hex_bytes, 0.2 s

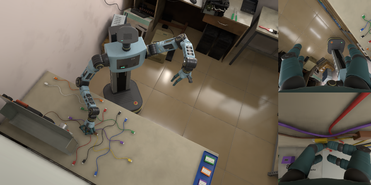R -301 1711 477, -32 70 -63, 89 0 -45, 0, tips 1 2 132, 19 13 106, -19 13 106, -19 -13 106. L 420 1269 770, 0 100 0, -95 0 -32, 112, tips 19 66 131, 19 -66 131, -19 -66 131, -19 66 131. Base. Camera 1730, 8 89 46, 100 -8 0

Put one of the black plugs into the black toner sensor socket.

75A80D753800800800FFF8027EE808800800800800800800800800800805800802800800800000800800800800800800800800800800800800800800800
